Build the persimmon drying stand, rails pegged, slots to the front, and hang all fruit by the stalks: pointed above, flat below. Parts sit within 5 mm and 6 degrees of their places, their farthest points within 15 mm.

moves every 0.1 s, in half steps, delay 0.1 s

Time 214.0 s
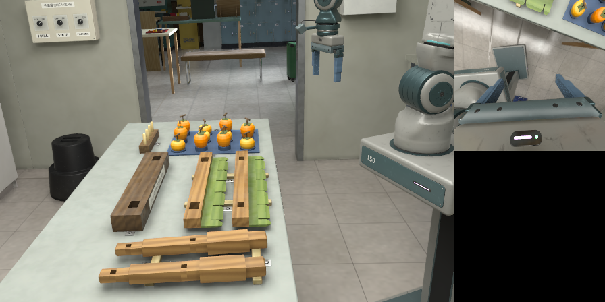C521 R571578592500600499465501594110e640483551

hold
R493504489501504498500
R481510473504508495500
R464518449505514491500
R448524428506520490500
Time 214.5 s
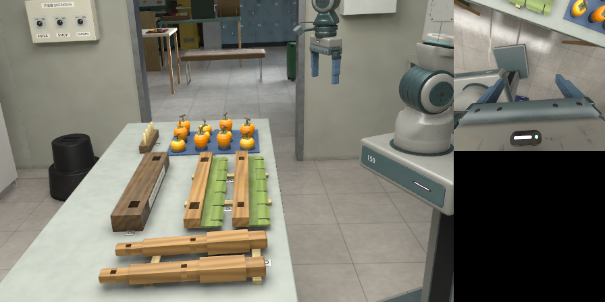C521 R569579589502600501468500595110e638482551

R440528416507524488500
R437530411509524486500
R435532409507522488500
R432532410508520491500
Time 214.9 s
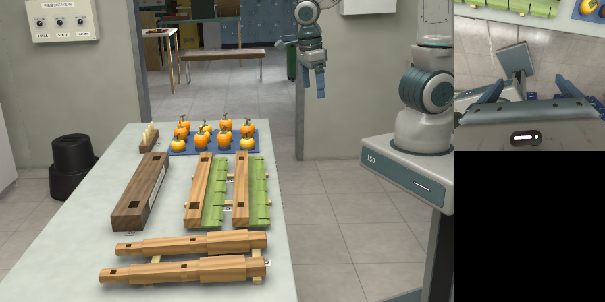C521 R559584574511599505482497598110e624482547

R434530408505516494500
R432528410504514495500
R432528410505512497500
R431530411506510499500
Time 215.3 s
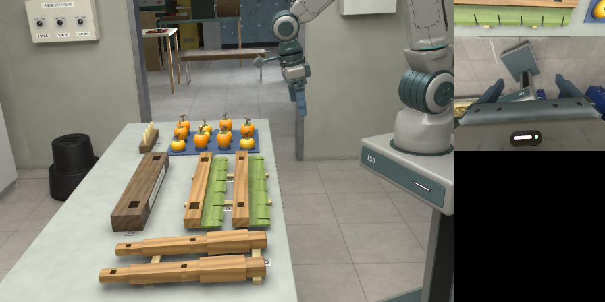C521 R543591554518598508495492600110e607484539

R429530410504506501500
R428528411503504503500
R428528411502502504500
R428530411502498507500
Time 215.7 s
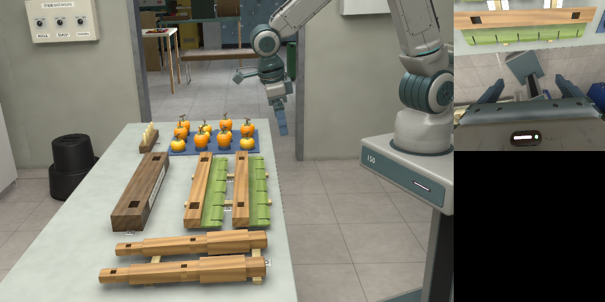C521 R529597535519598511499489599110e593489529

R428530411
R429532410499498507460
R429534410498498506460e448546446
R431534411498498506460
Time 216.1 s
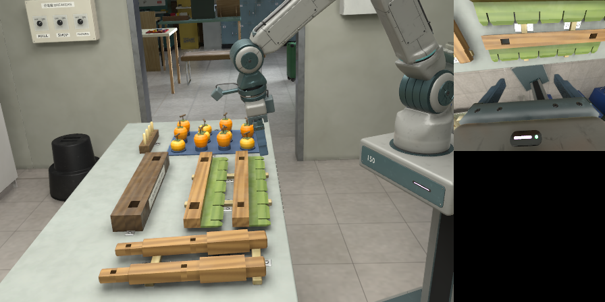C521 R515604517515598512499488599088e581497519

R431536411496498505485
R431538411495498503500
R431540411493498505500
R432540410493498505500
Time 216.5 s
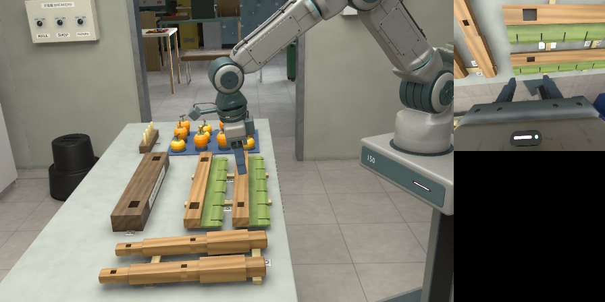C521 R501611499512599510498490599057e570508509

R435542409492496504500
R435544409490496502500
R438544415490498502500
R440540422490498502500
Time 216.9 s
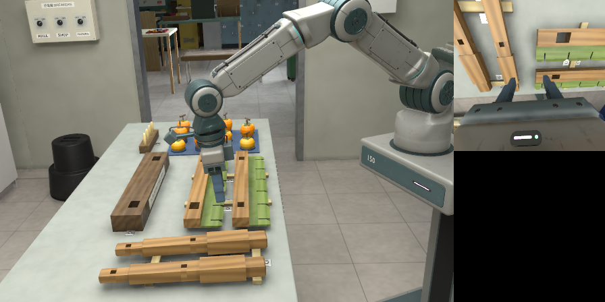C521 R488620480510599505496496600057e560523502

R453530437493498502500
R468520460494498501500
R484510479
hold
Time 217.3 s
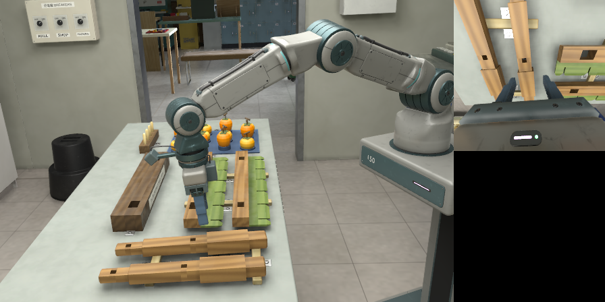C521 R480626469510599501494500600057e552539499

R498500499499500502500
hold
hold
hold
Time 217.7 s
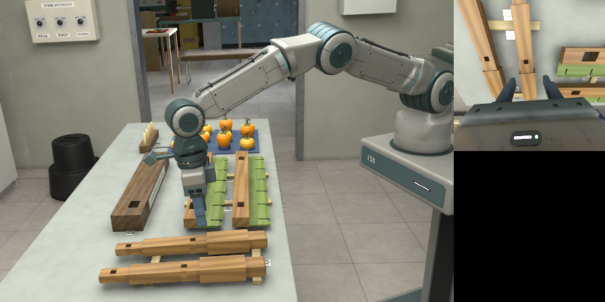C521 R479626468510600500494501600057e551540499

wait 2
R498516499
R497534495
R496552492
R496558492
